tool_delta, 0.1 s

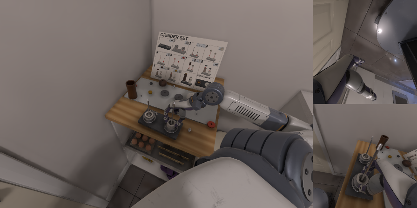R 72 491 346, -23 93 -28, -79 -1 62, 32, tips 15 23 124, 24 70 126, 7 69 125, -10 43 56, -22 42 51. L -213 829 -155, 57 21 -80, 48 -87 12, 96, tips 15 12 123, 21 -106 124, 4 -106 125, -13 -107 122, -28 -104 102. Base. Head -37 47. Camera 1412, 0 73 68, 100 0 0

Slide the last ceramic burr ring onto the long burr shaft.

R500500501500500500503t500497500i500503500m500503500r500500500l501500500 L500500500 B500500500
